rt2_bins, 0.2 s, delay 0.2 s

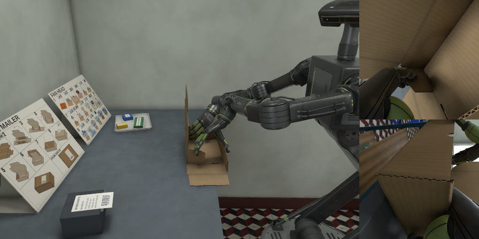R 605 -150 27, 74 1 -67, 0 100 1, 23, tips 15 27 124, 21 65 125, 4 65 125, -13 66 121, -28 68 109. L 527 76 56, -8 43 -90, -99 -11 3, 96, tips 15 18 119, 23 -113 120, 1 -112 122, -13 -113 119, -28 -110 98. Base. Camera 610 1114 605, 5 -93 -36, -100 -4 -2

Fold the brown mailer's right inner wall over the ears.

0 128 128 125 128 128 128 192 128 128 128 128 128 128 128 128 128 128 128 128 128 128 128 128 128 128 128 128 128 0 128 128 128 128 128 128 129 128 128 128 128 128 128 128 128 128 128 128
